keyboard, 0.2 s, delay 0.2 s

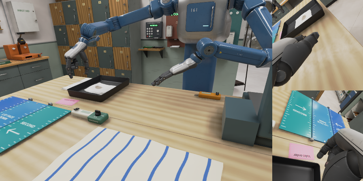R -374 269 1013, 3 100 1, -75 3 -66, 52, tips 22 16 177, 21 117 178, 9 62 105, -14 57 94, -30 55 85. L 237 358 911, 0 100 0, 94 1 -35, 42, tips 79 -147 105, 38 -204 137, 7 -218 145, -25 -206 138, -56 -174 120. Camera 417, -1 37 93, 100 4 0

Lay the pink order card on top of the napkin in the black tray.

L> x1
